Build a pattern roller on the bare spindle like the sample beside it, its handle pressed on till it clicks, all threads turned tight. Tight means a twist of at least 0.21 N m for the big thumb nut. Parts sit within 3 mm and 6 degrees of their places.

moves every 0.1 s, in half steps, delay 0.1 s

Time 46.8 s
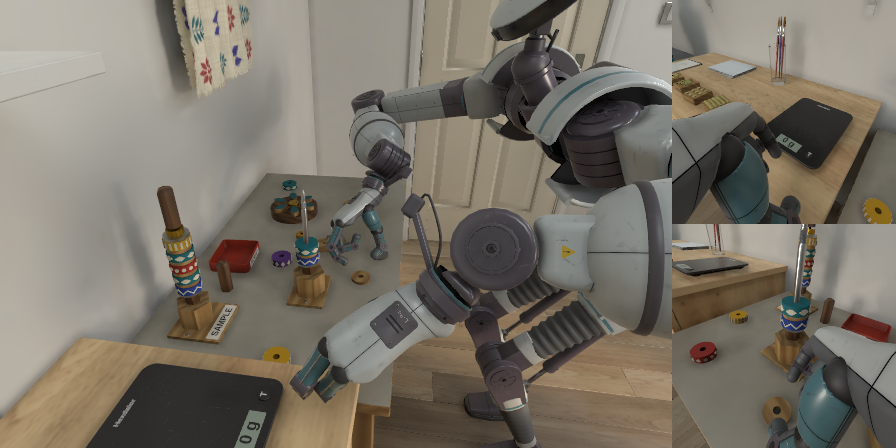C530 R512643446514589456404501472034t524520639i523596641m509554593e529596594 L497607338465587535570499571036t523481641i523403643m508446593e644543303

R500508500
L499500498
hold
hold
R502508495500498500500
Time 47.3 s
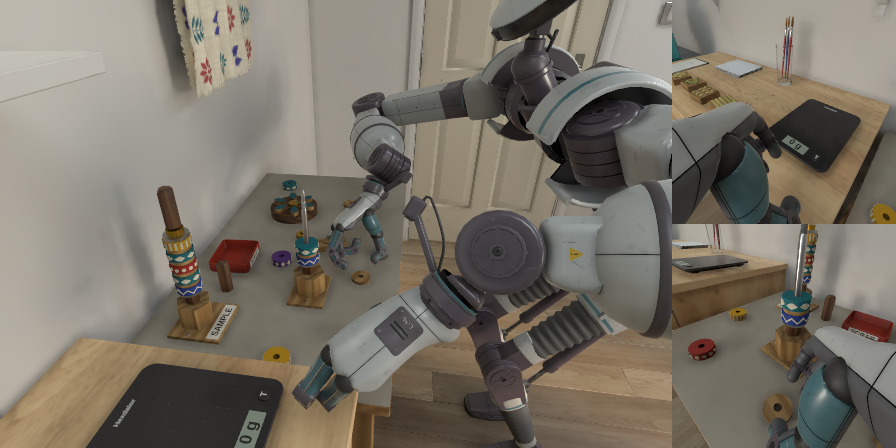C530 R512644446514589455404501472034t524520639i523596641m509554593e529597594 L497607337464587535569500572036t523481641i523403643m508446593e644542303

R503518488
R504526485
R502528486
R501526493
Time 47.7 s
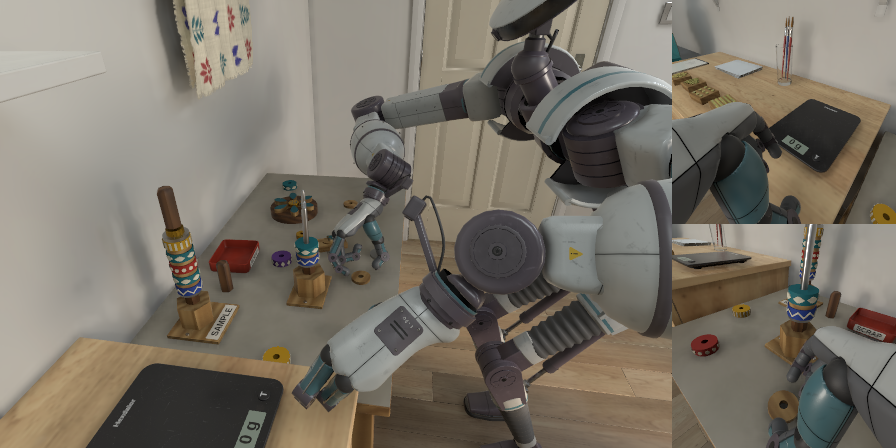C530 R512649443514589456404501471034t524520639i523596641m509554593e529600592 L497607337464587535569500572036t523481641i523403643m508446593e644542303

R501524497e502512495
R502514499e501504497
hold
hold
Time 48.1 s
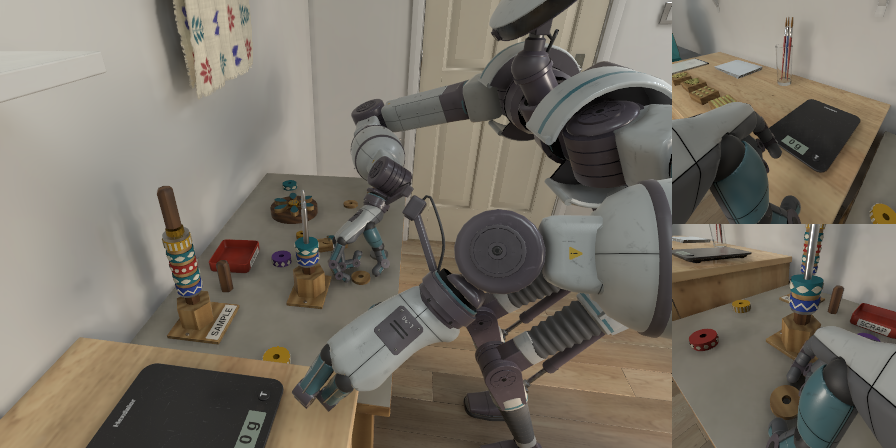C530 R513651443514589456404500471034t524521639i523596640m509554593e529602591 L497607337464587535569500572036t523481641i523403643m508446593e644542303

hold
R502504499t500503494i501497495
R502506499t500505494i501495495
R502506499
Rt500503499i501496499
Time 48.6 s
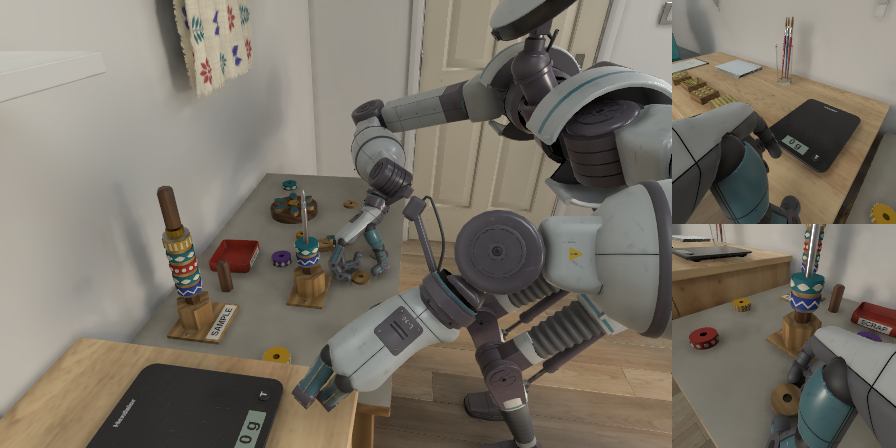C530 R513652443514589456404501471027t524525634i524591636m509554593e529602591 L497607337464587535569500572036t523481641i523403643m508446593e644542303

R499502498i500496500
Rt501502500i501495500
Ri501495500
Rt500504500i501495500
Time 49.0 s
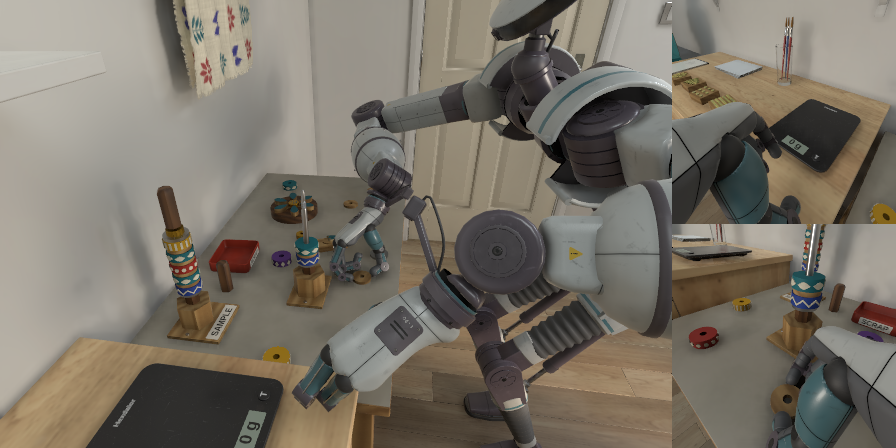C530 R513653442514588456404501471023t524527634i525586636m509554593e529603591 L497607337464587535569500572036t523481641i523403643m508446593e644542303

Rt500501499i500499499
R500498500t500503498i500497498m500500498
R500488500m500499496
R500476500t500504499i501496499
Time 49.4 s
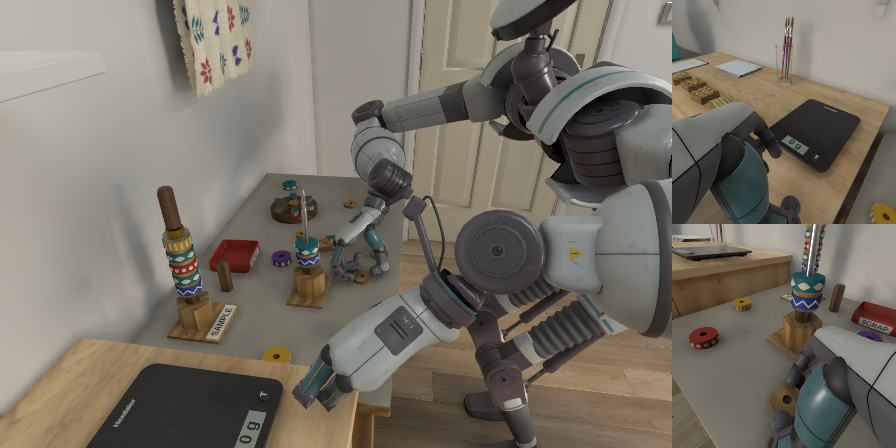C530 R513652442514588456404501471022t525528633i525586635m509554591e529602591 L497607337464587535569500572036t523481641i523403643m508446593e644542303

R500464500t500504499m500500496
R498456501t500503499m500500496e488470499
R494440501500502500500i500496499m500500496e484456499
R490422502m500500496e481444498
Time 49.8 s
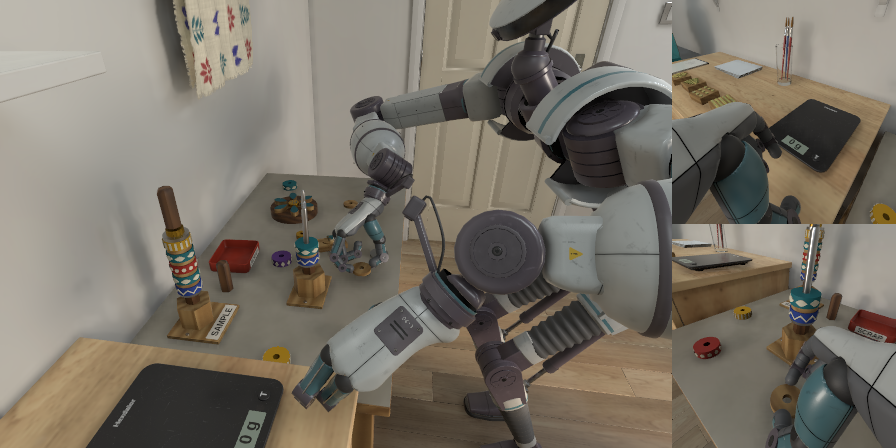C530 R512643443513588455404500472021t525529633i526586636m509554586e527597591 L497607337464587535569500572036t523481641i523403643m508446593e644542303

R487402502m500500497e480434500
R486392502500502500500e479428499
R484388503i501495498m500501498e483426497
R484390503502502499500e484424499
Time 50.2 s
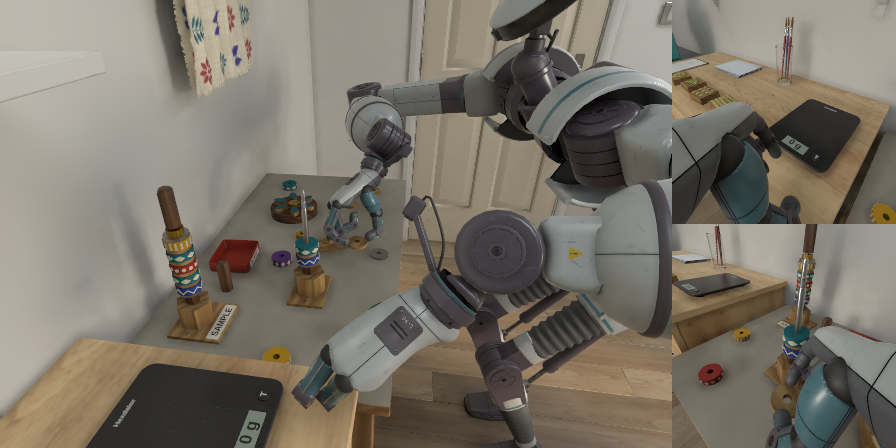C530 R509623443513588455404500473021t525529633i525586636m509554583e523583591 L497607337464587535569500572036t523481641i523403643m508446593e644542303

R483388501e486422493
R479388499500502500500t499502499e488424493
R472392493500504500500e486426484
R460398486500506500500e483432477
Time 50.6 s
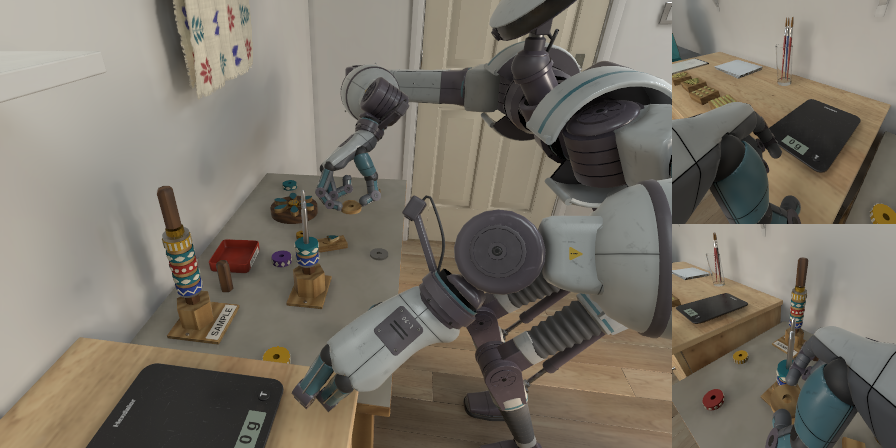C530 R505601443512589455403500475021t524529634i525586635m509555582e521568590 L497607337464587535569500572036t523481641i523403643m508446593e644542303

R445410473e477444466
R431426462500500500500e474458455
R421454455500494500500e474478455
R420480458500490500500e478494464
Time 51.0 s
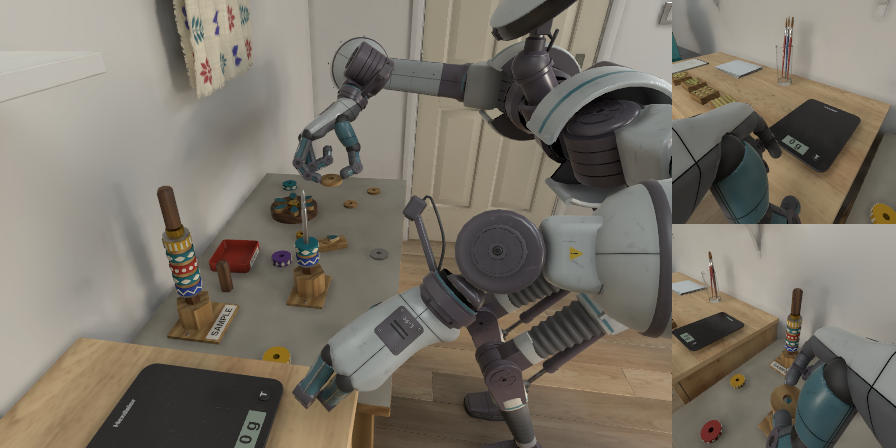C530 R493586436512589456403501475021t524529634i525586635m509555582e516559582 L497607337464587535569500572036t523481641i523403643m508446593e644542303

R435500471t500503499
R457510485i501494498m500500498
R480510494t500504499i501493498
Rt500502499i501496499
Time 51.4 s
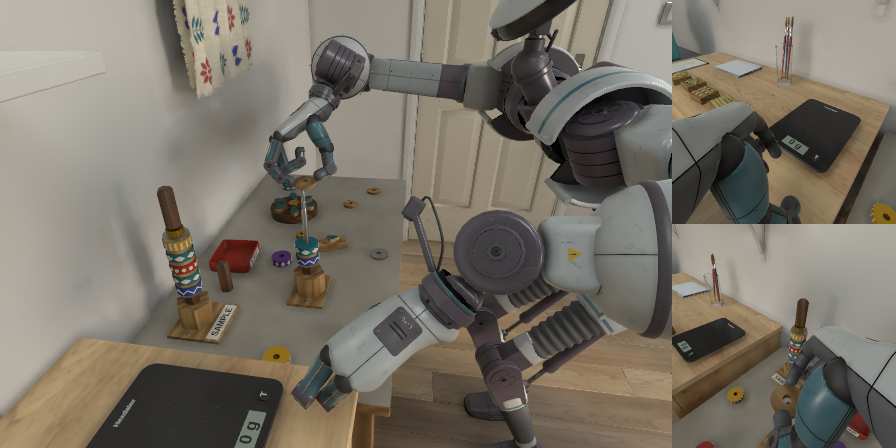C530 R483586432514589456404501472022t524528634i525586635m509555580e513560577 L497607337465587535569500572036t523481641i523403643m508446593e644542303

R500500500499500503500
Rm500500501
R500502500
R500506500499500498500
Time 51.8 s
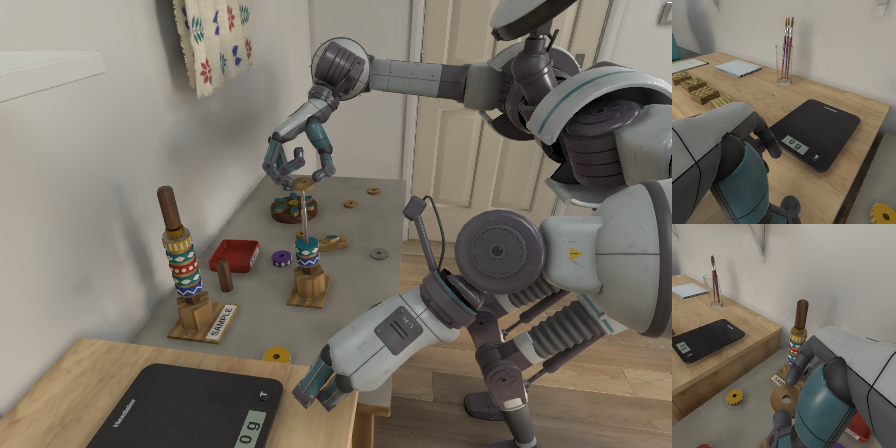C530 R483586432513589456404500472022t524528634i526586636m509555581e513560578 L497607337464587535569500572036t523481641i523403643m508446593e644542303

R498512501496500495500
R498520501
R498532501498500496500
R500538500
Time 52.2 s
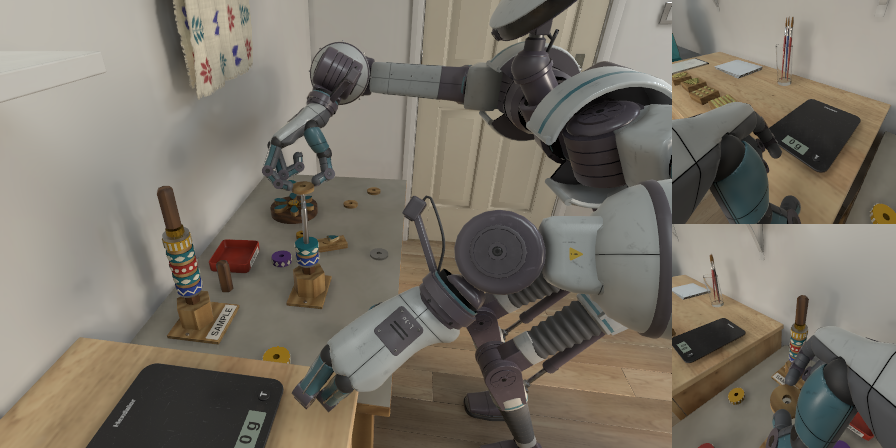C530 R483590432515588454404502471022t524528634i526586636m509555581e514564578 L497607337464587535569500572036t523481641i523403643m508446593e644542303

R500544500e503522505
R500544500e503520507
R500546500e503522507
R502556499
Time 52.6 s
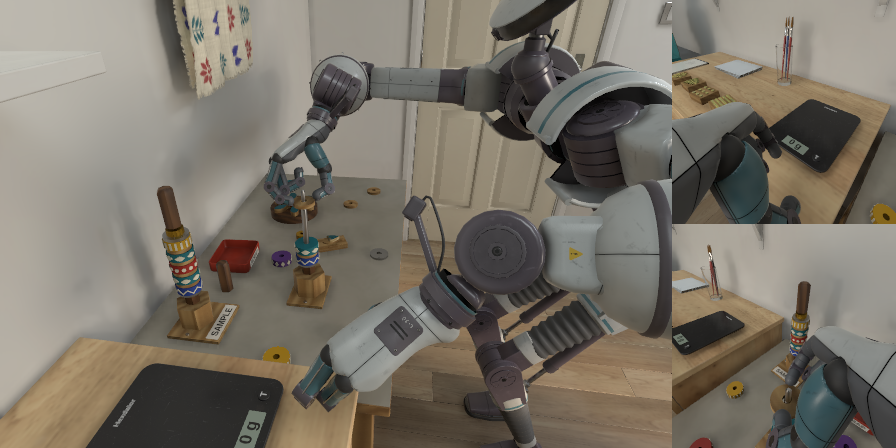C530 R483599432516588455404502471022t524528634i526586636m509555581e514568579 L497607337464587535569500572036t523481641i523403643m508446593e644542303

R500572500
R500580500
R501580502e508546507
R501564502e506534504
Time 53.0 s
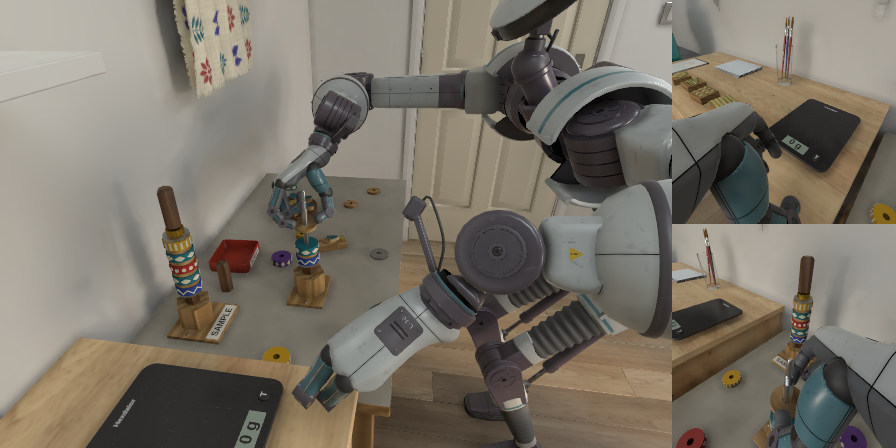C530 R483614432516588455404503471022t524528634i526586636m509555581e515578579 L497607337465587535569500572036t523481641i523403643m508446593e644542303

R500544500e504526500
R500526500e503516501
hold
Ri500496499m500500501
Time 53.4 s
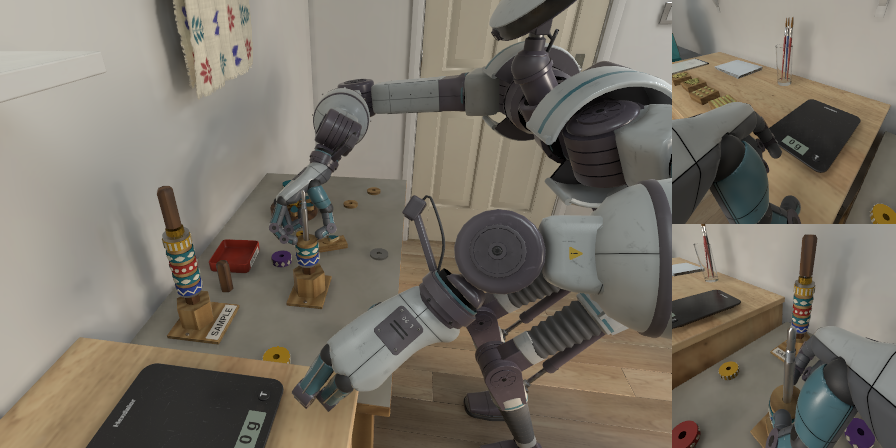C530 R483619432516588454404502471022t525528634i526586635m509555581e516581580 L497607337464587535569500572036t523481641i523403643m508446593e644542303

Rt500503498i500495498m500501500
Rt500504498i500494498m500500499
Rt500503499i500495499
Rt500501500i500498500m500499500
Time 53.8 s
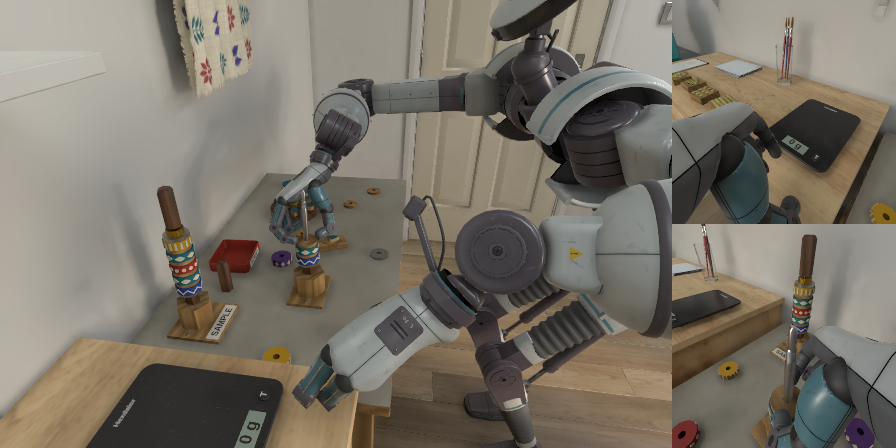C530 R483619432515588454404502471022t525528634i525586635m509555580e516581580 L497607337464587535569500572036t523481641i523403643m508446593e644542303

R500502500t500499500i501500500m500500501
Ri500501500
R499500503t500498500
R498494514i500502500
R497484530t500496500i500504500
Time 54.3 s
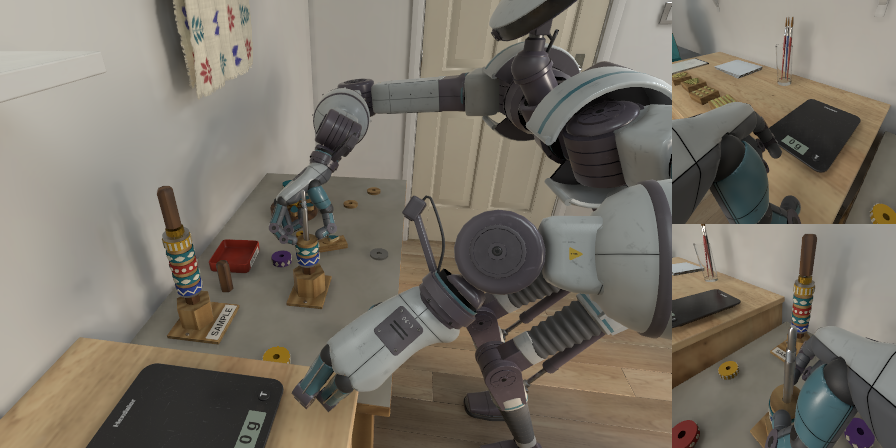C530 R483620432516588455404502471024t525527634i526587635m509555581e516581581 L497607337464587535569500572036t523481641i523403643m508446593e644542303

R504474556500504500500t499494504i499508503m500499503
R520468575500506500500t497493508i497508507m500499507e539476568
R556476571500512500500t496495507i497506507m500500508e541486563
R587490549500518500500t499498503m500500507e530496541
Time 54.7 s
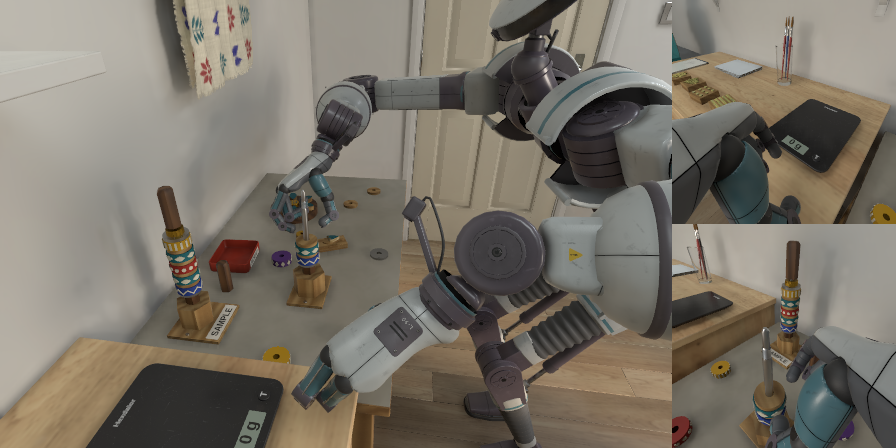C530 R485615444514588454403502474034t523520639i524596640m509554586e523577592 L497607337464587535570500572036t523481641i523403643m508446593e644542303

R607502507500522500500t500500501m500500505e502510499
R604506468500524500500e470514455
R590514429500518500500e443524403
R568522406501512502500e433526377
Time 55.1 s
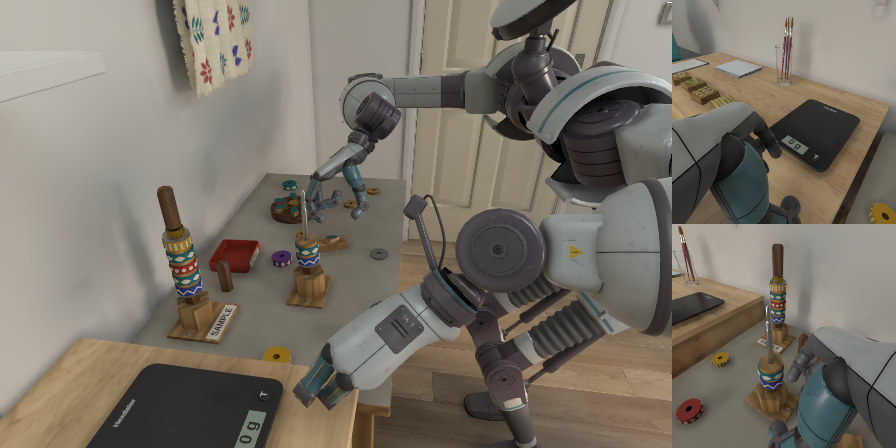C530 R504614444506587451401501490036t522519642i523597643m509554592e520581586 L497607337464587535569500572036t523481641i523403643m508446593e644542303

R540532393501502502500e438530374
R515542391500492500500e455532386
R496550393500484500500e469534406
R488552395500480500500e477532418
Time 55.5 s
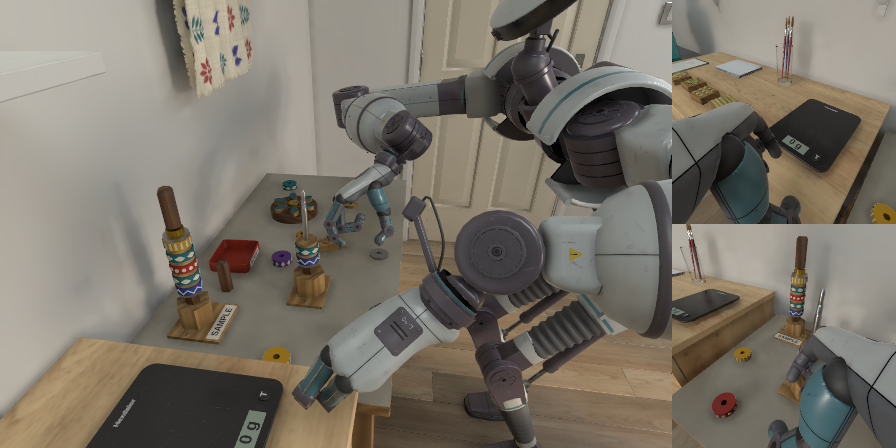C530 R511621423506587452401501489036t522519642i523597643m509554592e510587563 L497607337465587535569500572036t523481641i523403643m508446593e644542303

R484556397498480501500e483532422
R483558399498480501500e486532425
R485566412498482501500e492536437
R487570431498486501500e499542452
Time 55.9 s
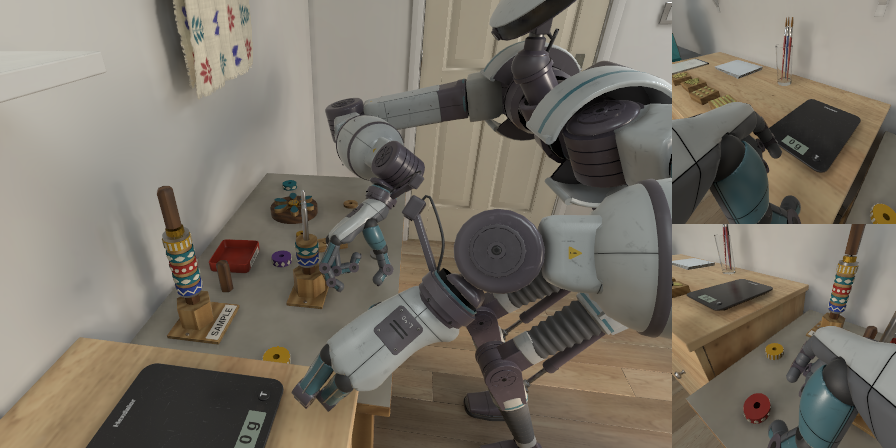C530 R509632403512588453403501476036t522519642i523597643m509554592e507593548 L497607337465587535569500572036t523481641i523403643m508446593e644542303

R492562460498492501500e506540475
R497546484498496501500e507530492
R499526498
hold
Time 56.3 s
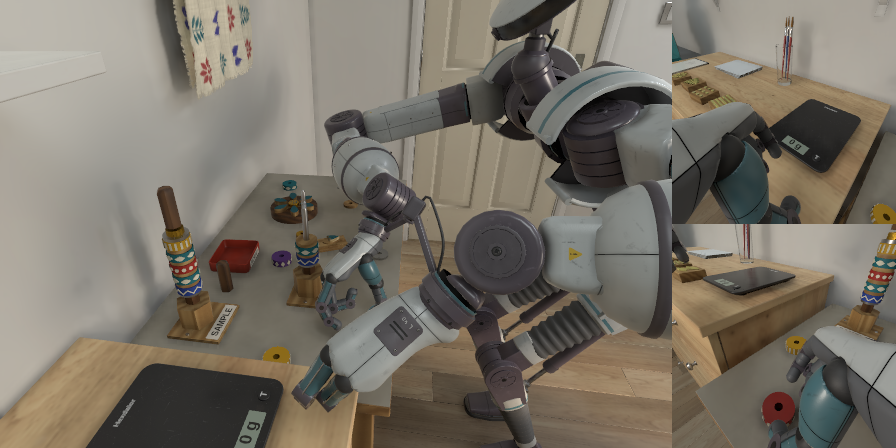C530 R508644396515587454404501470036t522519642i523597643m509554592e508599544 L497607337464587535569500572036t523481641i523403643m508446593e644542303

hold
R501508493 L500500500
R502518486
R506526484
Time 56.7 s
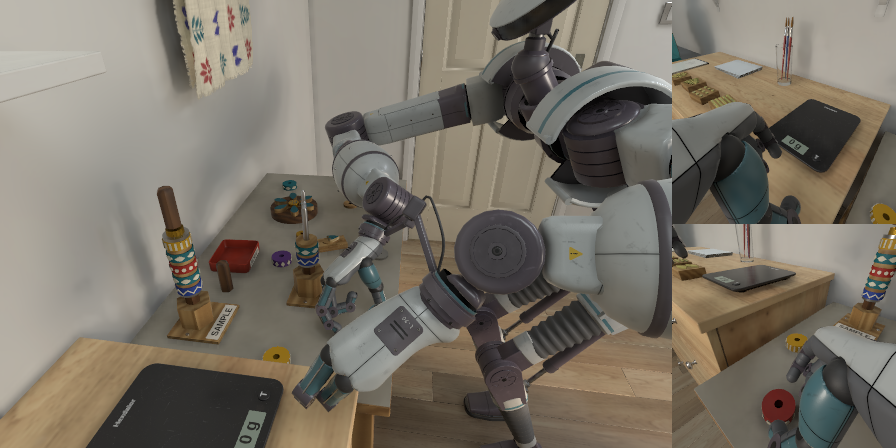C530 R508645395515587453404500470036t522519642i523597643m509554592e508600543 L497607337464587535569500572036t523481641i523403643m508446593e644542303

R505528487
R503528492e504516494
R500524496e502510499
R500514500
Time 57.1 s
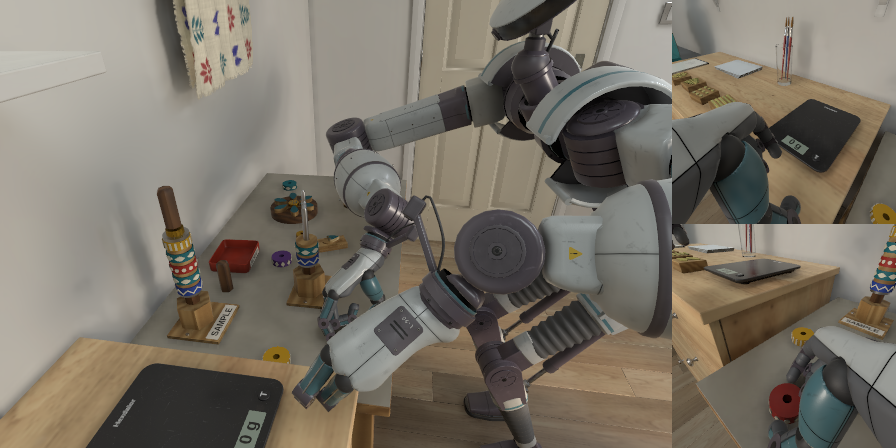C530 R508650393515587453404500470036t522519642i523597643m509554592e509603541 L497607337464587535569500572036t523481641i523403643m508446593e644542303

hold
Rt500499500
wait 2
R502508499t501503494i501497495
R503510496t501505492i501495492
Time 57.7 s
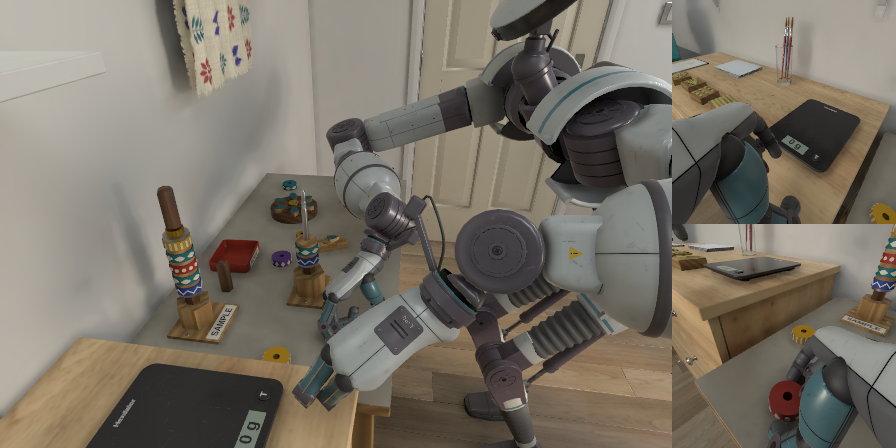C530 R508651393515587453405500470036t523519641i523597642m509554592e509604541 L497607337464587535569500572036t523481641i523403643m508446593e644542303

R503510496
R501506497t501504497i501496497m500500501
Ri500501501
R501504497t500500503i500499500
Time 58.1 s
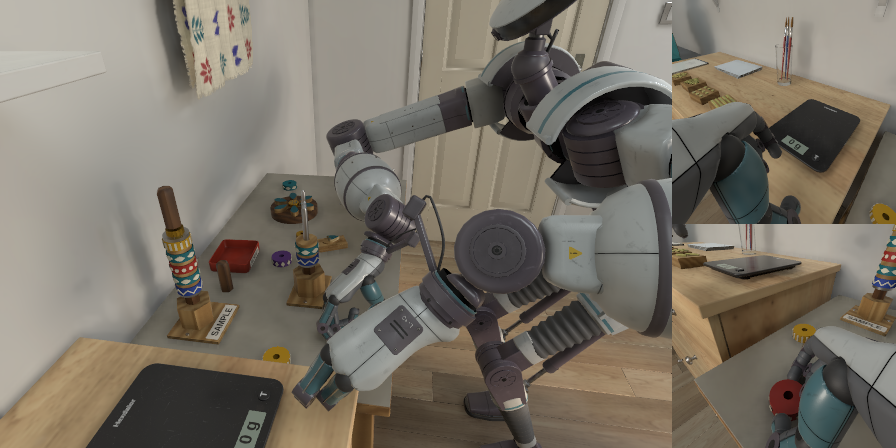C530 R508652392514587453404500470028t524525633i524592635m509554591e509604541 L497607337464587535569500572036t523481641i523403643m508446593e644542303

R502492499t500502502i501495499m500500499
R500478500t500506501i501491497m500500496
R496454506t500508499i501491497e492472506
R491436513t500510496i501492497m500500496e489458514
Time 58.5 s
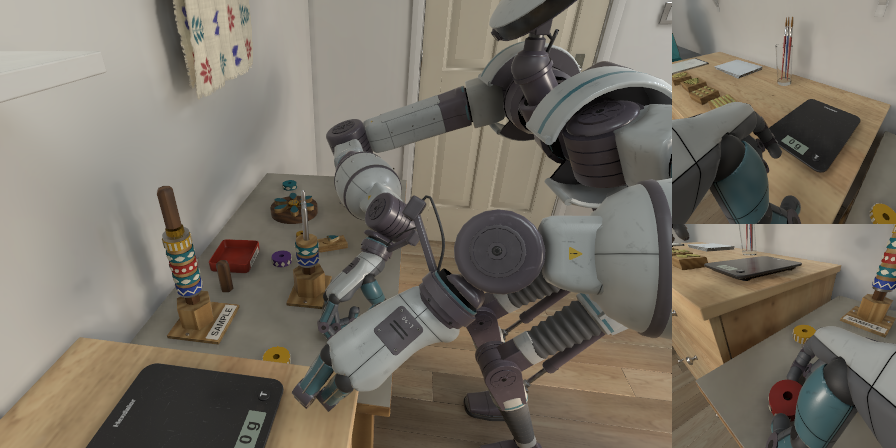C530 R509649392515587453404500471027t524525636i525590635m509554589e508602541 L497607337464587535569500572036t523481641i523403643m508446593e644542303

R482418524500502500500t501510495i501492498m500500496e487444524
R478408533499504498500m500500496e489440532
R473400537500506500500t501508497m500500496e488432536
R472400540m500500496e493434537
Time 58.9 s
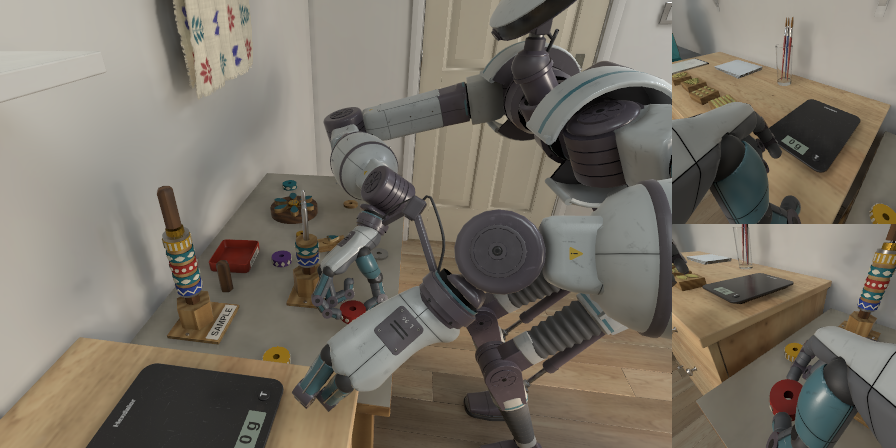C530 R505633397514587453404500473026t524526633i525590635m509554584e506590547 L497607337464587535569500572036t523481641i523403643m508446593e644542303

R474400539500504500500e496436537
R472402540500504500500m500501497e498436534
R473400537500504500500e499436531
R473400537500504500500e501434530
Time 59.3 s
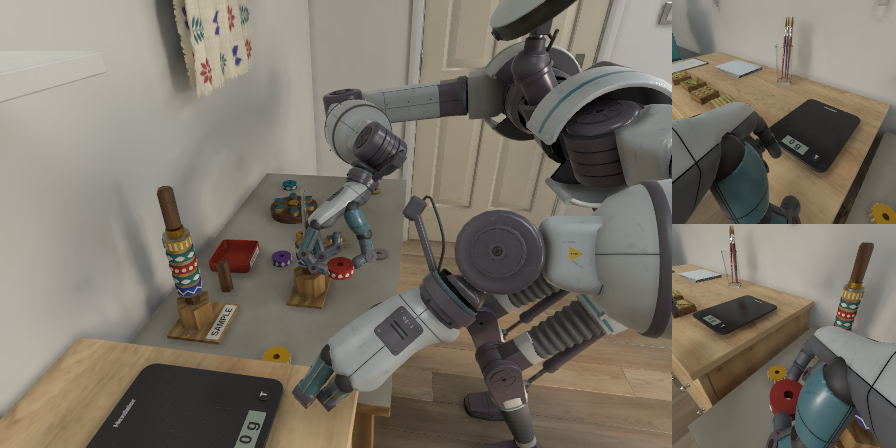C530 R499613405512587452403500476026t524526633i525590635m509555580e505578554 L497607337464587535569500572036t523481641i523403643m508446593e644542303

R471404542e505438535
R469408548e511442546
R464416559500498500500
R459428568500494500500
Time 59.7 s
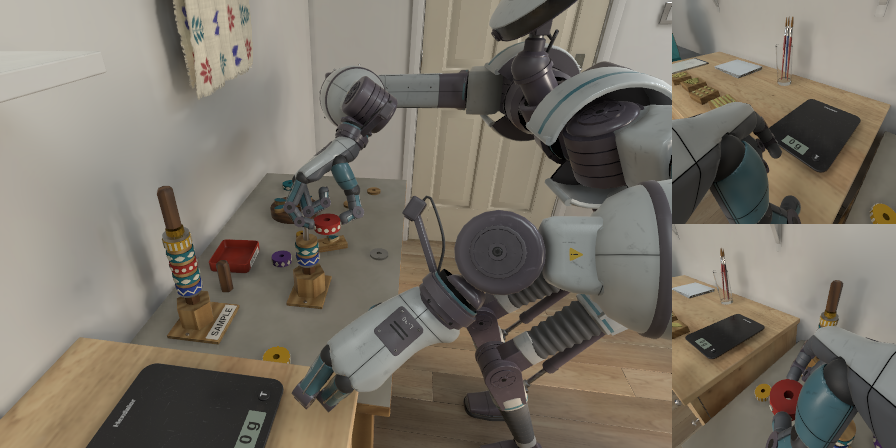C530 R493594414511587452403500477026t524526633i525590635m509555579e507566563 L497607337464587535569500572036t523481641i523403643m508446593e644542303

R455454574501492497500
R456474571499492498500
R465496556500494500500e525500552
R478506537
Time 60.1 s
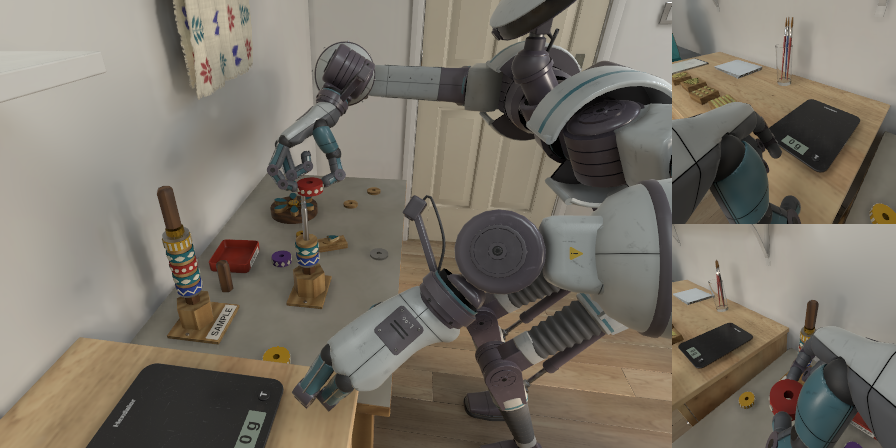C530 R485585428514587453404500472026t524526633i525590635m509555579e513565576 L497607337464587535569500572036t523481641i523403643m508446593e644542303

R490506516
hold
hold
R500500500
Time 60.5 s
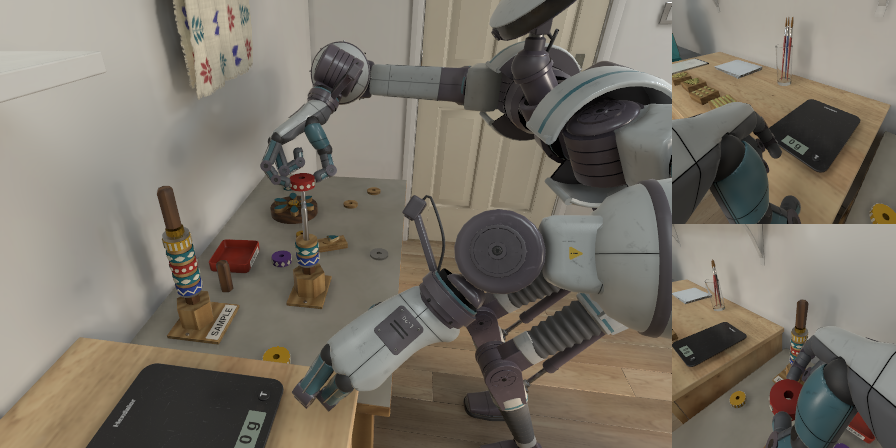C530 R483586431514587453404500472026t524526633i525590635m509555579e514565578 L497607337464587535569500572036t523481641i523403643m508446593e644542303

hold
R500504500
R502510499504500503500
R502520499
R502530499
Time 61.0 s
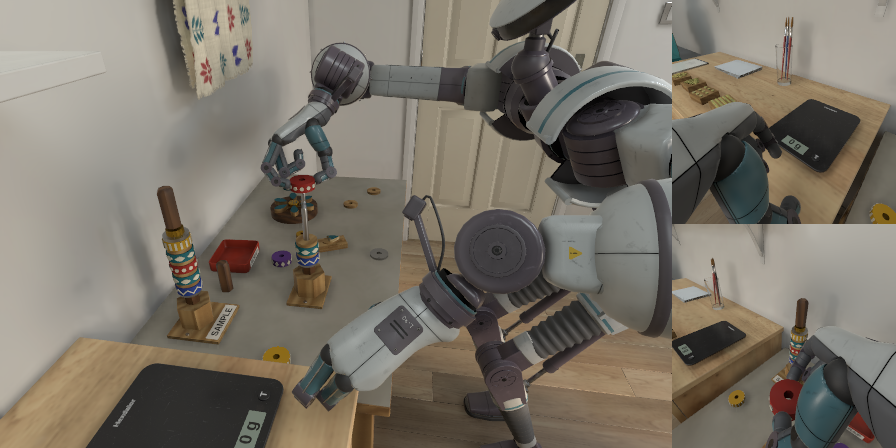C530 R483588431513588454404499472026t524526633i525590635m509555579e514565578 L497607337464587535569500572036t523481641i523403643m508446593e644542303

R500540500
R500542500
R500542500
R500542500e503518501
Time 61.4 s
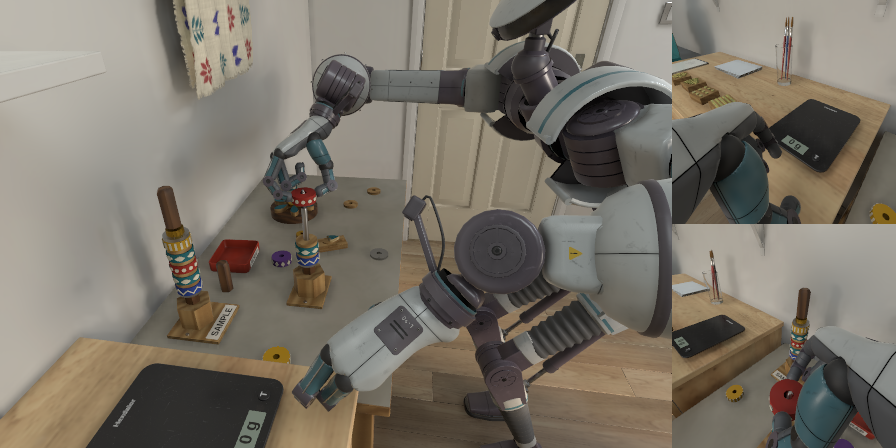C530 R483596431513588454404499472026t524526633i525590635m509555579e514571578 L497607337464587535569500572036t523481641i523403643m508446593e644542303

R500552500e504524505
R500566500e505534502
R500576500e506544504
R500574500
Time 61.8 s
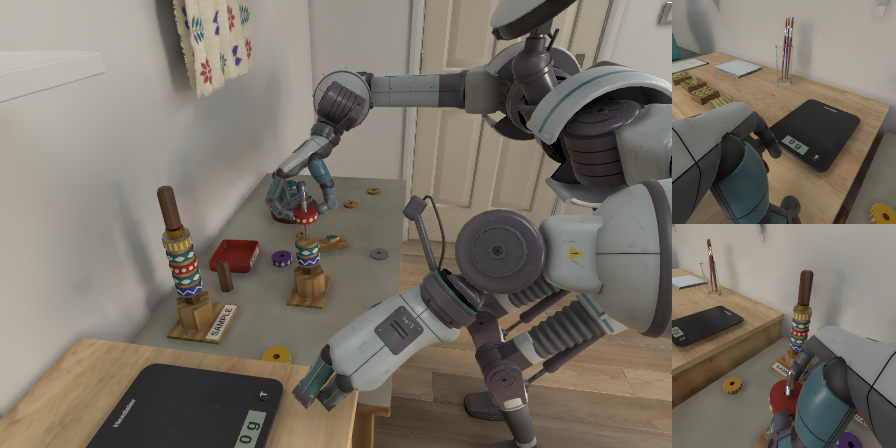C530 R483609431513588454404500472026t524526633i525590635m509555579e515577579 L497607337464587535569500572036t523481641i523403643m508446593e644542303

R500558500
R501540502
R501522502501500502500
R500510500
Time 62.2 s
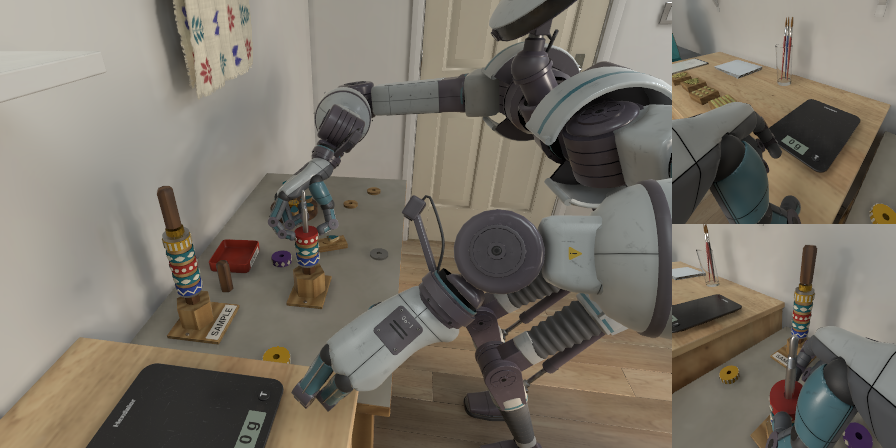C530 R483617432513588454404499471026t524526633i525590635m509555579e516583579 L497607337464587535569500572036t523481641i523403643m508446593e644542303

hold
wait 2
R500504500t500504499i500496499
R501502502t499500500i500499500
Rt500499500i500501500
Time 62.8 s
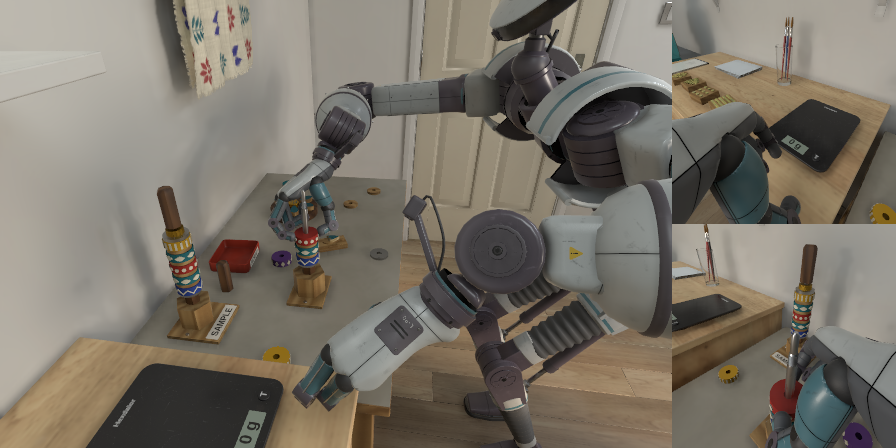C530 R483617432512588455404499471027t524526633i525591635m509555579e516583579 L497607337464587535569500572036t523481641i523403643m508446593e644542303

R499500503
R495496513t500499500
R492488530t500498501i500501501
R492480559t499496505i498504506e528480549
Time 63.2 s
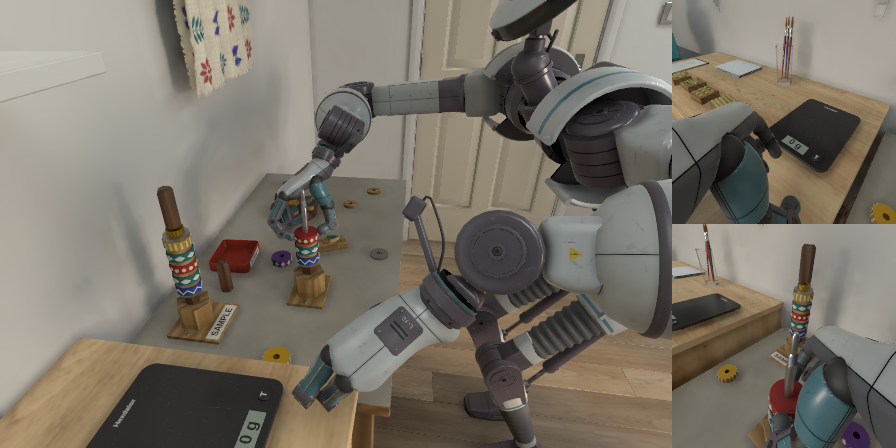C530 R482617434513588455404499471029t525524634i525592635m509555579e517583582 L497607337464587535569499572036t523481641i523403643m508446593e644542303

R495478584500502500500t499495506i498504507e542474575
R504488602500504500500t499498503i499502504m500499505e558482590
R516504610500506500500t498500501m500500507e570496591
R526516612502506499500i500499499m500500507e579504593
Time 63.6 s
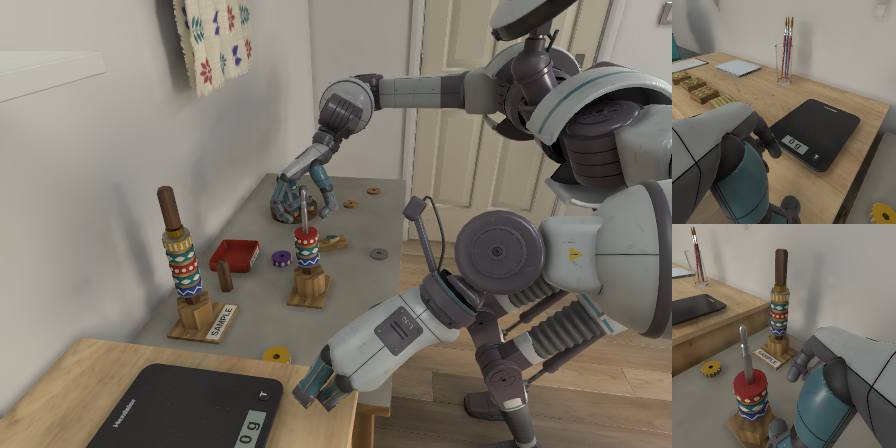C530 R483614453511588454403498474034t523520638i523596641m509554583e528579598 L497607337464587535570500572036t523481641i523403643m508446593e644542303

R532526611502506499500t500500501i500500499m500500508e586502592
R533528608501506497500m500500507e590500588
R533526608501508497500t501500500m500500505e597500584
R535526607502508499500e602496580
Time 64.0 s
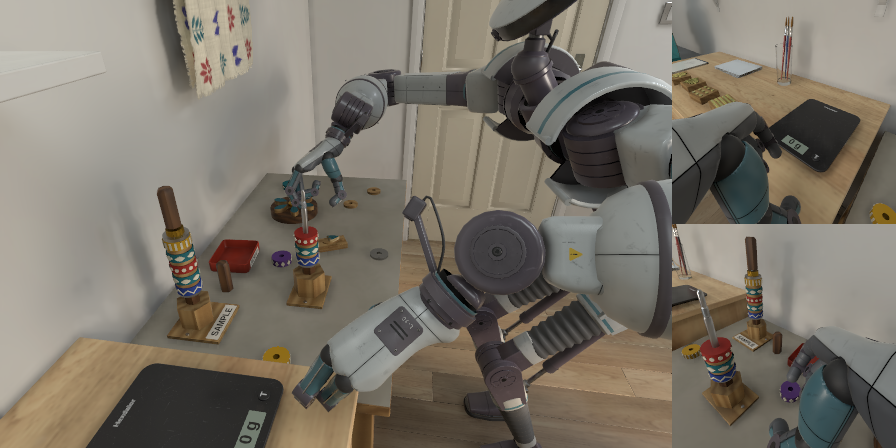C530 R489619475509588454402499479034t523520639i523596640m509555592e546580616 L497607337464587535570500572036t523481641i523403643m508446593e644542303

R535528607502508499500e607490576
R535528607502506499500
R532526609502506499500
R534528610502508499500
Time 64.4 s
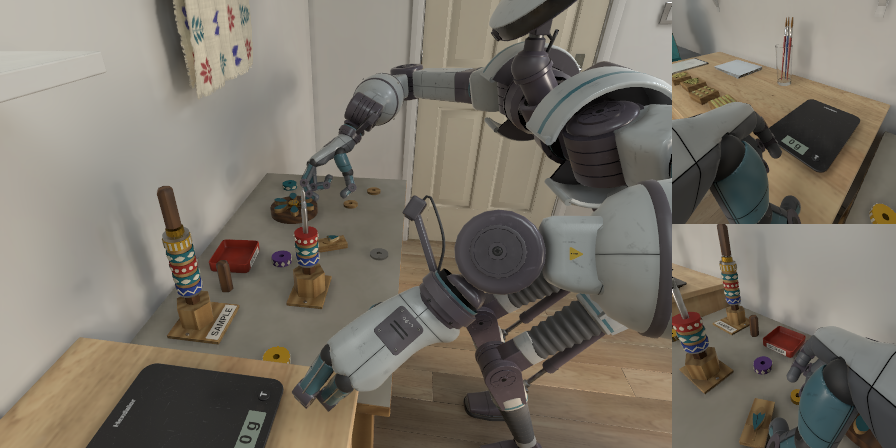C530 R496625497507589455401499484034t523521639i523596640m509555592e569578631 L497607337464587535570500572036t523481641i523403643m508446593e644542303

R533528608501508497500
R535528607501508497500
R533528608502508499500
R533528608502508499500
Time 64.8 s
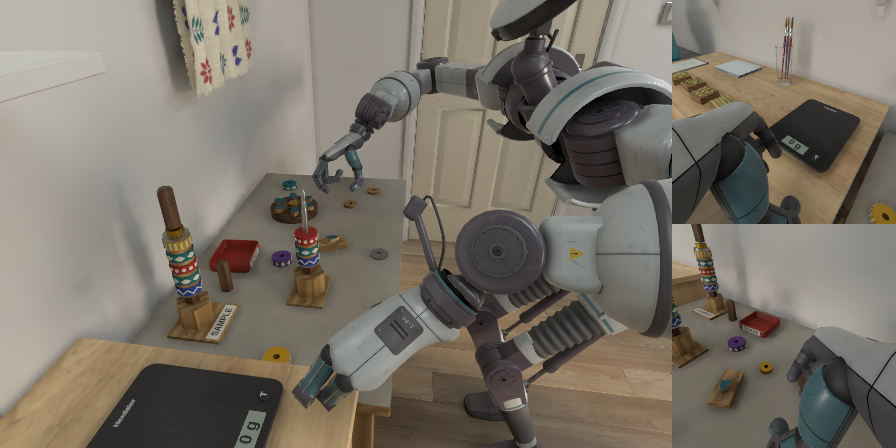C530 R502630518504589455401500490034t523521639i523596640m509555592e594574640 L497607337464587535570500572036t523481641i523403643m508446593e644542303

R533532606502506499500
R528544593502506499500
R524556575
R514554544
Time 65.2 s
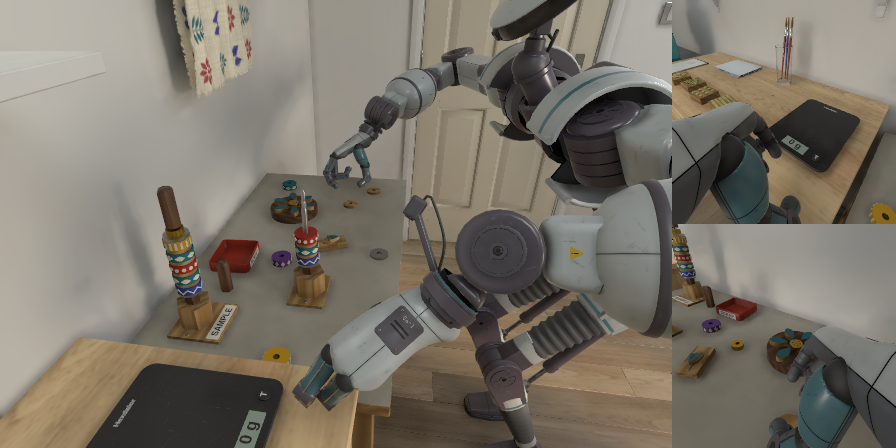C530 R508639537503589455400500494034t523521639i523596640m509555592e614568643 L497607337464587535569500572036t523481641i523403643m508446593e644542303

R506542522500502500500
R500524504
hold
hold
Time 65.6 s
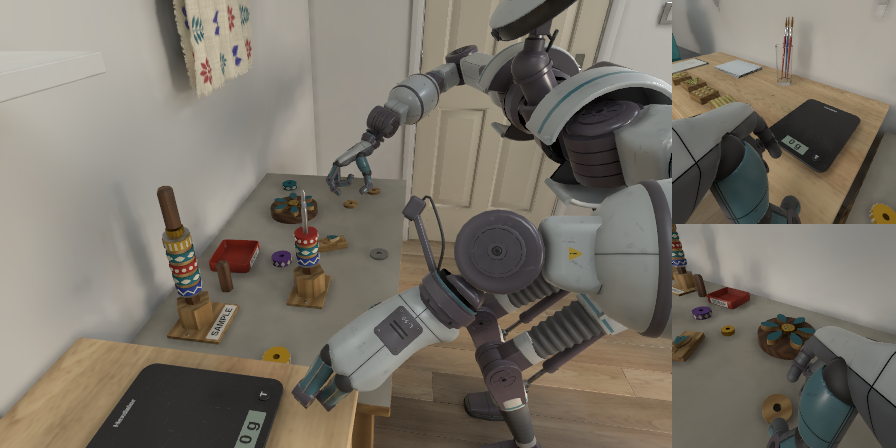C530 R509644540502589455400500494034t523521639i523596640m509555592e616569643 L497607337464587535569500572036t523481641i523403643m508446593e644542303

hold
R501508493
R500518487
R501526484
R500528487
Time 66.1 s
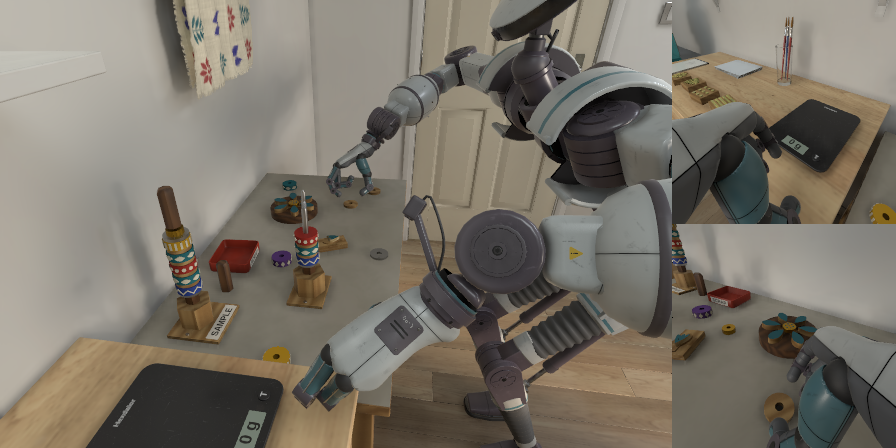C530 R509647538502589455400500494034t523521639i523596640m509555592e613570643 L497607337464587535569500572036t523481641i523403643m508446593e644542303

R500528491
R501524497
R500514500
R500506500
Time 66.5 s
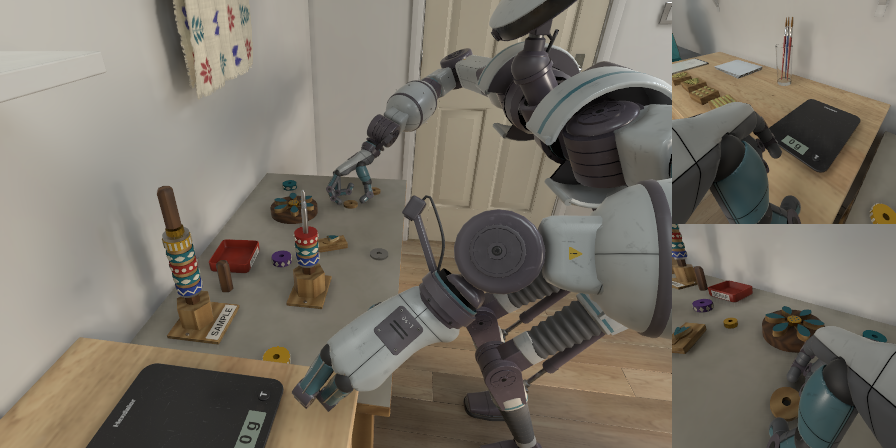C530 R509652537502589455400500494034t523521639i523596640m509555592e612572643 L497607337464587535569500572036t523481641i523403643m508446593e644542303

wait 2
Rt501503495i501496495
R501504497t501505495i502495495
Ri501495496
R500504500t500503498i501496499
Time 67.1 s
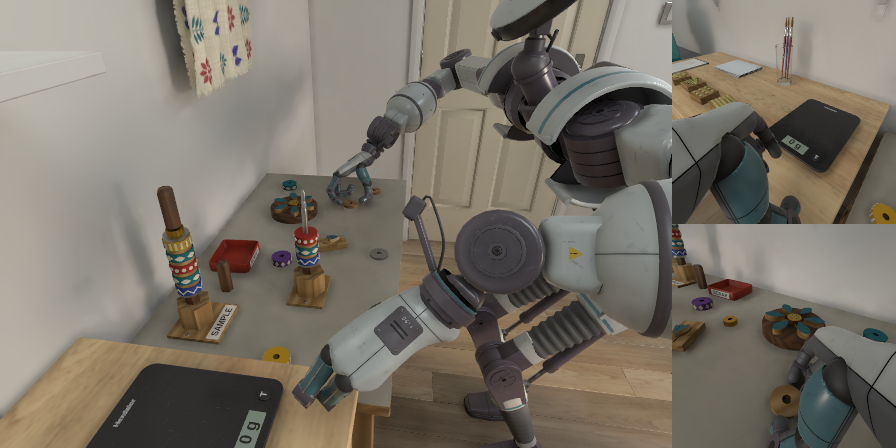C530 R509652536502589455400500494028t524524634i525592636m509555592e611572643 L497607337464587535569500572036t523481641i523403643m508446593e644542303

Ri500495500
R500502500t500502500i501495500
Rt500502500i500495500
Rt500505500i501495500
